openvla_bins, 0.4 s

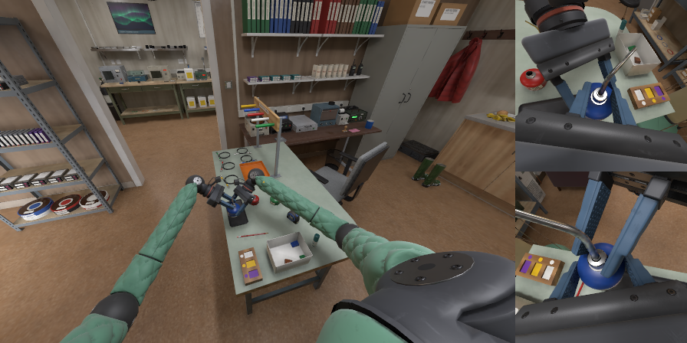R -126 198 908, -57 82 2, -65 -46 61, 69. L -128 166 884, 81 51 28, -11 60 -79, 33. Camera 857, 0 -80 -60

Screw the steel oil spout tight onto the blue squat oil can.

127 128 128 128 175 164 137 128 128 128 129 79 90 77
